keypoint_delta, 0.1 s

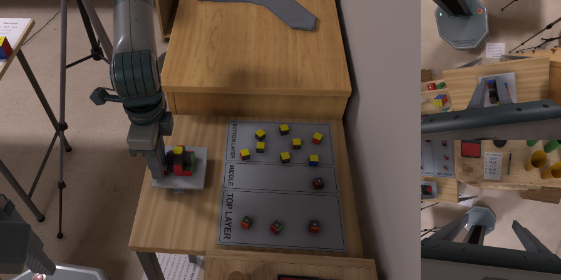R -212 406 102, 0 100 0, -17 0 -99, 128. L -144 696 506, 0 100 0, 9 0 100, 27. Base. Camera 1603, -4 77 64, 100 5 0

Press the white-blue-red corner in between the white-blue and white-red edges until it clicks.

R500500500500500500500500500 L500501500501499506500499495 B500500500
